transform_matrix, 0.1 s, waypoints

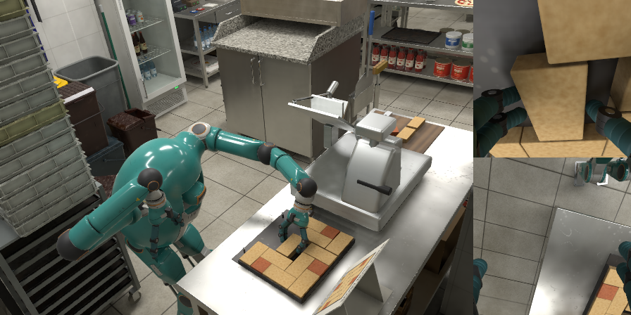R 271 -359 261, 0 0 -100, 0 100 0, 126, tips 0 -75 146, 12 74 147, -12 74 147. L 580 -56 30, -19 -35 -92, 87 -48 1, 60, tips 0 43 146, 12 -36 146, -12 -33 146. Base. Camera 963 -1099 1190, -39 73 -56, 91 40 -12
right matrix: -1.000 0.002 0.000 0.271 0.002 1.000 0.001 -0.359 0.000 0.001 -1.000 0.261; gripper: 0.126; thumb: 0.000 -0.075 0.146; index: 0.012 0.074 0.147; middle: -0.012 0.074 0.147
left matrix: 0.447 0.875 -0.187 0.580 0.803 -0.484 -0.348 -0.056 -0.394 0.005 -0.919 0.030; gripper: 0.060; thumb: 0.000 0.043 0.146; index: 0.012 -0.036 0.146; middle: -0.012 -0.033 0.146
base: 0.000 0.000 0.000

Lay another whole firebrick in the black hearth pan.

right matrix: -1.000 0.002 0.000 0.272 0.002 1.000 0.001 -0.358 0.000 0.001 -1.000 0.261
left matrix: 0.447 0.875 -0.187 0.580 0.803 -0.484 -0.347 -0.056 -0.394 0.005 -0.919 0.031; gripper: 0.063; thumb: 0.000 0.041 0.146; index: 0.012 -0.039 0.146; middle: -0.012 -0.038 0.146
